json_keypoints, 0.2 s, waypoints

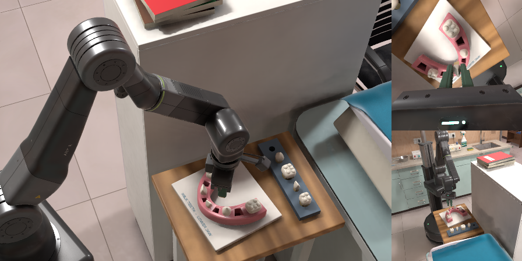R 504 -201 121, 1 0 -100, -81 -59 0, 16. Base. Camera -122 -786 1462, 41 45 -79, 75 -66 2
{"arm": {"points": [503.1, -201.0, 241.4, 518.3, -190.2, 121.5, 489.2, -211.7, 121.3]}, "base": [0.0, 0.0, 0.000]}

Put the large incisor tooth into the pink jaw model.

{"arm": {"points": [483.7, -205.2, 237.4, 493.4, -200.7, 117.5, 475.0, -209.6, 117.4]}, "base": [0.0, -0.7, 0.000]}
